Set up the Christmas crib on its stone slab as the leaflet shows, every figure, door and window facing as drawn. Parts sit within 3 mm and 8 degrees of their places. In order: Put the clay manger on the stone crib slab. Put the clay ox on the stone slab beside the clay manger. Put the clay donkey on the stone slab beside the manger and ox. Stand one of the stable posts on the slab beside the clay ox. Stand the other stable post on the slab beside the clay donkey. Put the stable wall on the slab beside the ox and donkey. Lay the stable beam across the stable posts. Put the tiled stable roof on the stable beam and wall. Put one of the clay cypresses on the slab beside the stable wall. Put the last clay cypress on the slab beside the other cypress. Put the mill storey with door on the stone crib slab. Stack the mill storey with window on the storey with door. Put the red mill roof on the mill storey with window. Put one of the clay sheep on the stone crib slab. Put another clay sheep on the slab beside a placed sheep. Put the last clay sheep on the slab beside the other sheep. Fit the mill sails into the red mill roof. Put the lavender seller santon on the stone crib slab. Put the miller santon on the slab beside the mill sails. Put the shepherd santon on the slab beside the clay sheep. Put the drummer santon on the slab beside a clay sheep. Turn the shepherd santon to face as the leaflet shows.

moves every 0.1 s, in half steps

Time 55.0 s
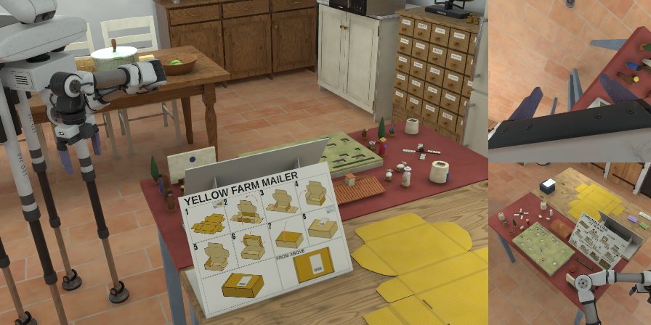C527 R376652559500600500541500591110e416613638

hold
R500494500
R500480500e500482500
R500464500e500464500
R500452500e500452500
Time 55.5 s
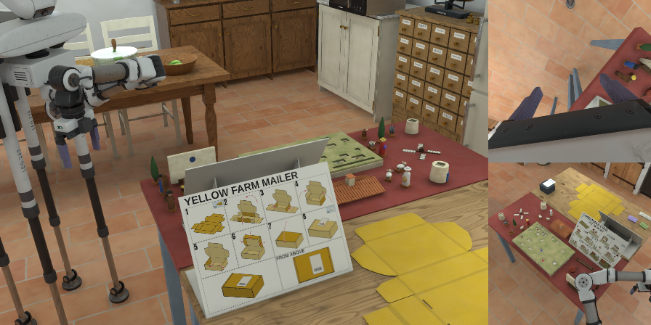C527 R376646559500600500541500591110e415609638

R500450500e500452500
R500452500e500452500
R500462500e500458500
R500480500e503474501
hold
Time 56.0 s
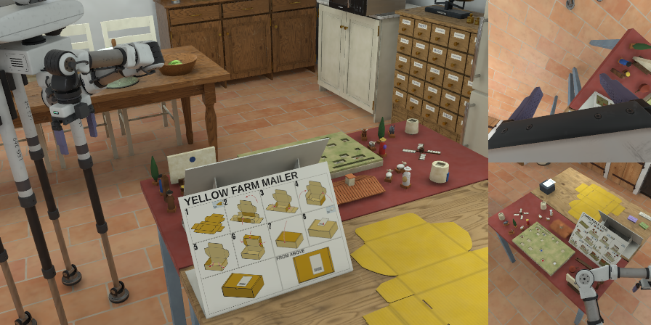C527 R376637559500600500541500591110e416598638

hold
hold
hold
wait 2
B501502499
B501505498
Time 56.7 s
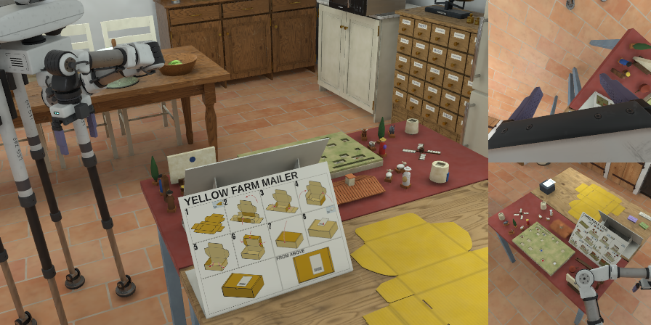C527 R376637559500600500541500591110e416598638

B501507496
B502509496
B503511495
B503514494
B503516492
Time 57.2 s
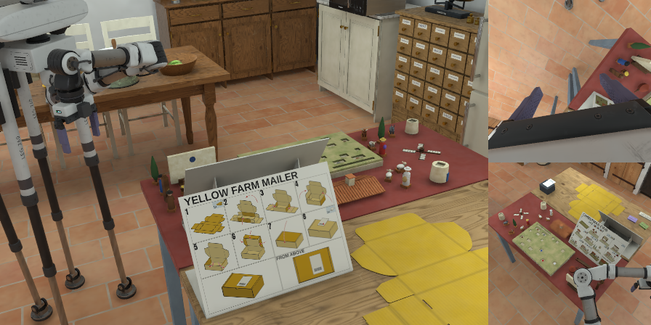C527 R377637562500600500542500591110e418598640

B504517491
B505519491
B505521490
B506524489
B506526488
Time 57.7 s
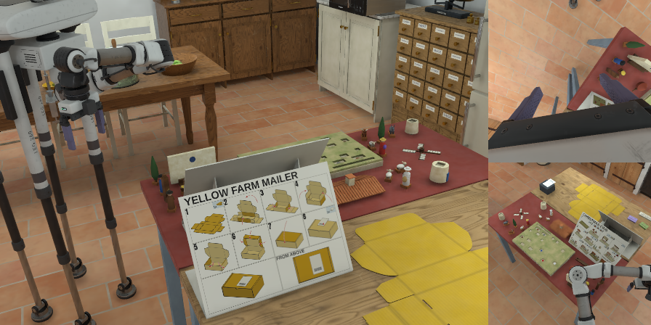C527 R379637567500600500546500589110e423598644

B507527487
B507529486
B507530485
B507532484
B508534483
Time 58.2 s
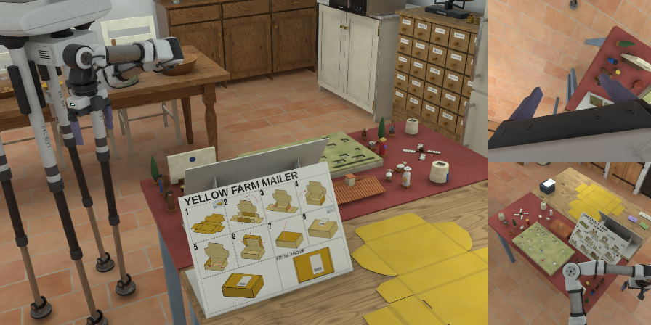C527 R383637575500600500550500586110e431598649

B509536483
B509537483
B509538482
B510539481
B510541480
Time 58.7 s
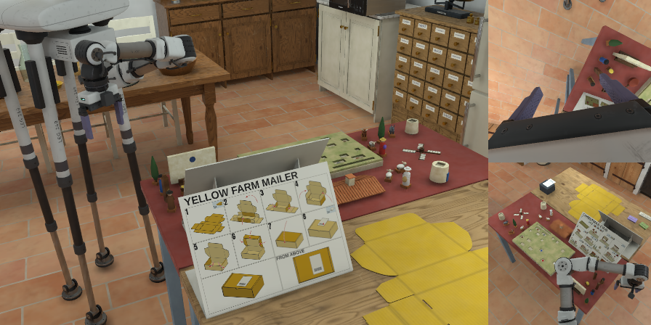C527 R389637584501600500556500583110e442598654

B510542480
B511543479
B511544479
B511545478
B511545478
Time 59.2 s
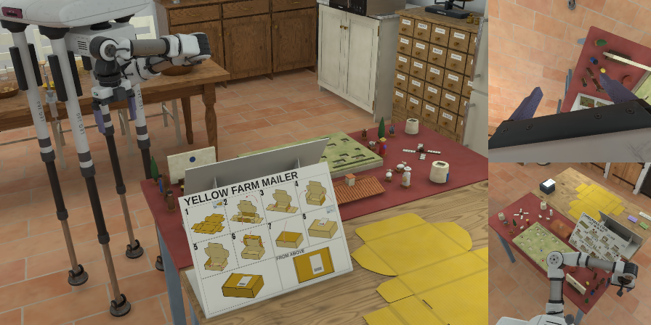C527 R396637594500600500562500578110e454598660

B512546478
B512547478
B512547477
B511547477
B511548477
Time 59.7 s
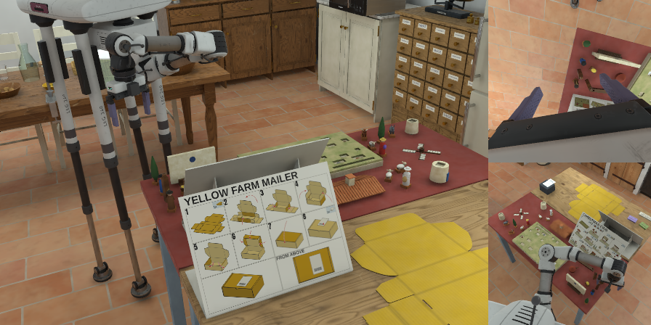C527 R405637604500600500568500573110e468598665

B512548477
B512548477
B512548477
B512548477
B512548477
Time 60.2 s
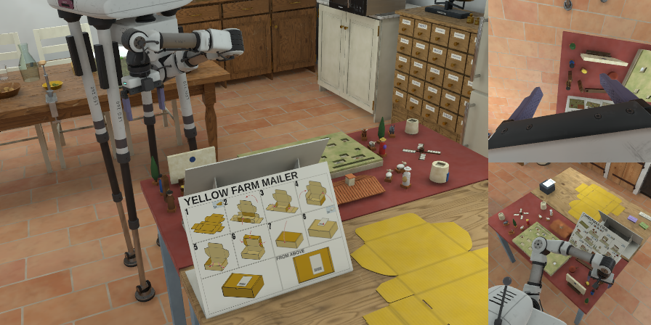C527 R414637614500600500574500567110e483598669

B512547477
B512546477
B511546478
B511546478
B511545478
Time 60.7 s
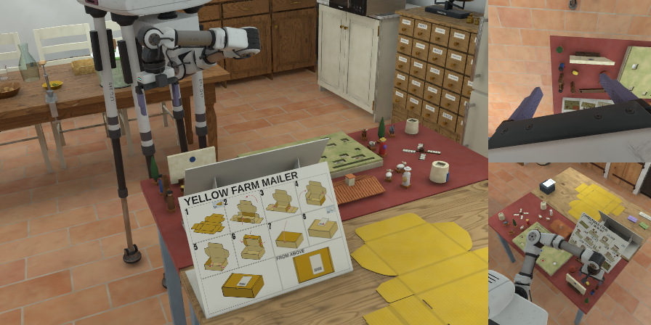C527 R424637622500600500579500561110e497598672

B511544479
B510543479
B510542480
B510541480
B510540481
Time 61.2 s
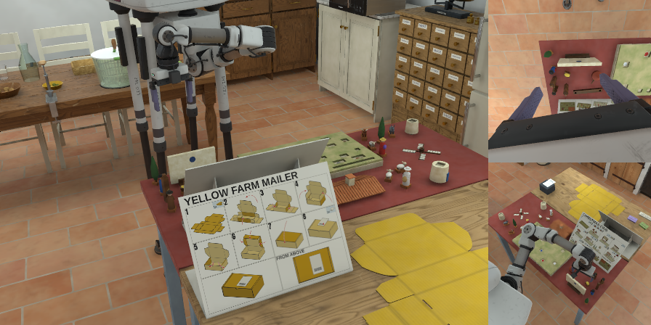C527 R434637629500600500584500554110e510598674

B510539481
B509537482
B509535483
B508534484
B508533484
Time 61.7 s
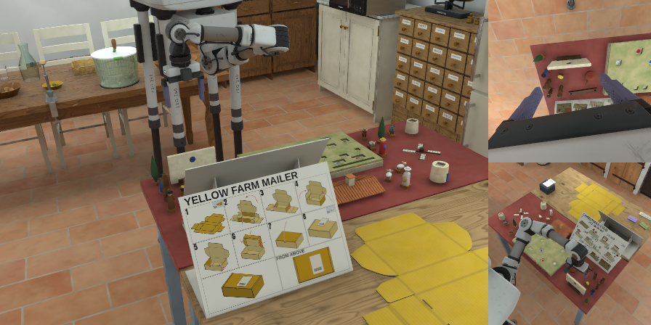C527 R443637635500600500587500549110e522598674

B507531485
B507529486
B507527487
B506526487
B505524488
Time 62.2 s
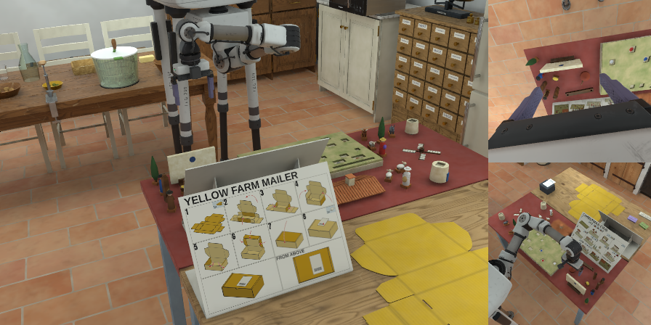C527 R450637638500600500590500544110e531598674

B505522490
B505520491
B504518492
B504516492
B503513493
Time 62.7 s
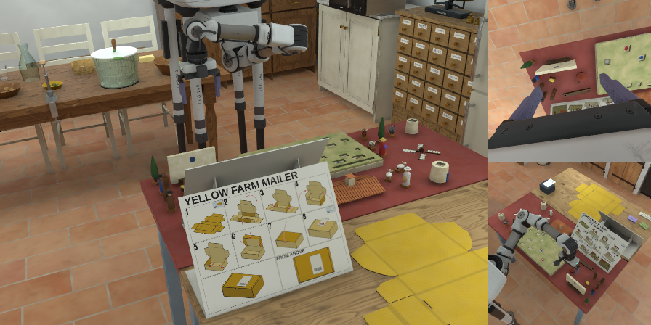C527 R455637641500600500591500541110e537598674

B503511494
B502509496
B502508497
B501505498
B500503498
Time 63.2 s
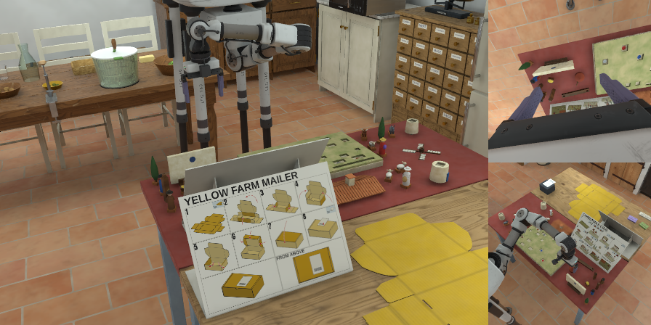C527 R458637642500600500592500540110e540598673

hold
hold
hold
hold
R496482493500500500460
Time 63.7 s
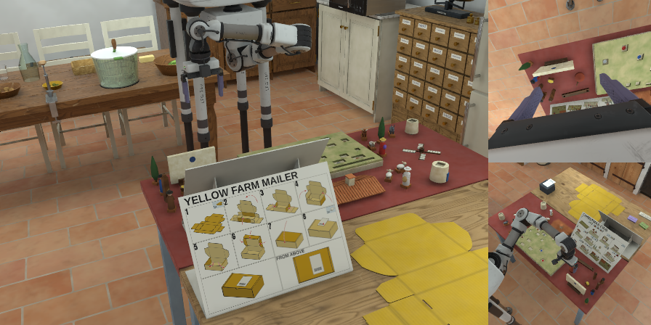C527 R458637642500600500592500540110e540598673

R491466482500502500460
R475470457500508500460
R460486430500514500460
R448496412500520500460
R445502407500524500472
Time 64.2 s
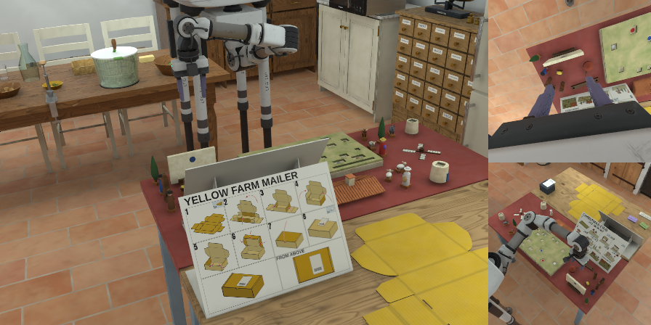C527 R448631626500600500596500529054e528597667

R444516405499526498500
R449534409499526498500
R458562427498526501500
R472586447498526501500
R485604472498524501500
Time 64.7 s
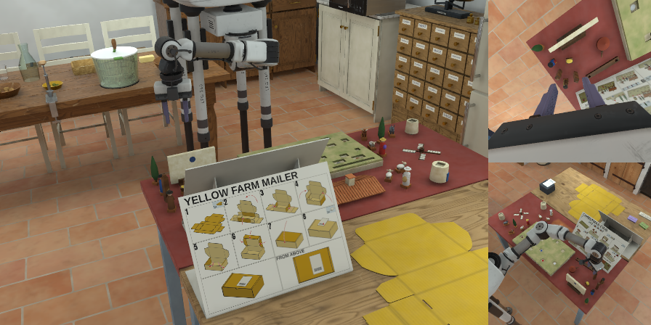C527 R438645608501600501600499506048e511604657

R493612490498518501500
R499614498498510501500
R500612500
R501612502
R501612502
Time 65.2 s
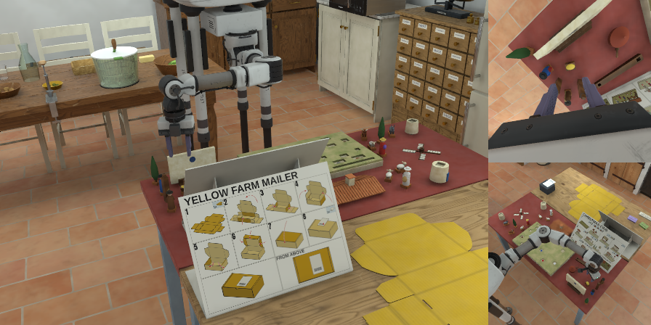C527 R437675607500600500600500499048e514619655

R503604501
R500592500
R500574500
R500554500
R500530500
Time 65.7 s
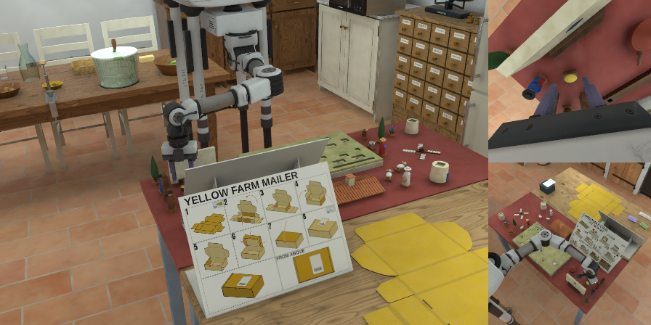C527 R437695607500600500600500500048e514630654

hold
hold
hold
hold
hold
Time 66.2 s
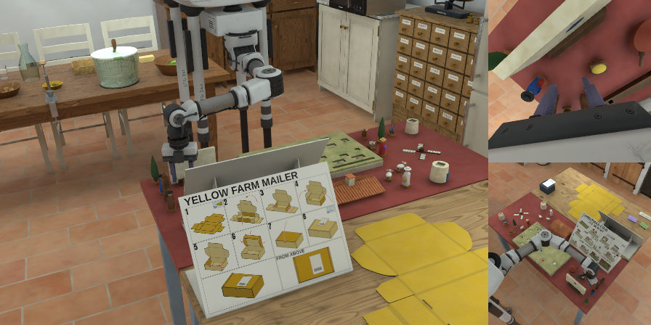C527 R437696607500600500600500500048e514631654

hold
hold
hold
R502484499500494500490
R503466501500482500500
R505462502499464498500
